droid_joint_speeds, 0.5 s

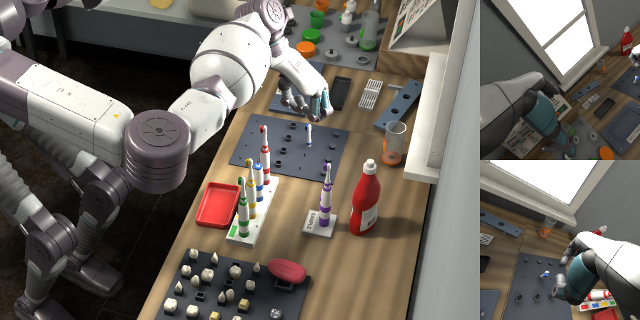R joints 114 -3 -90 100 44 -104 105, 614 291 105, -2 0 -100, 99 -13 -2, 11, tips 24 36 133, 26 81 136, 8 55 93. L joints 20 66 56 113 77 -97 3, 513 653 318, 0 0 -100, -100 0 0, 119, tips 21 13 152, 30 -130 154, 6 -130 154. Torso joints 290. Camera 1278 -934 1269, -41 60 -68, 83 55 -2

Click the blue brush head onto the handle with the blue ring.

[-0.07, -0.07, -0.05, -0.13, -0.06, 0.02, 0.06, 0.90, 0.000, 0.000, 0.000, 0.000, 0.000, 0.000, 0.000, 0.000, 0.000, 0.00, 0.00, 0.00, 0.00, 0.00, 0.00, 0.00, 0.00, 0.000, 0.000, 0.000, 0.000, 0.000, 0.000, 0.000, 0.000, 0.000, 0.001]
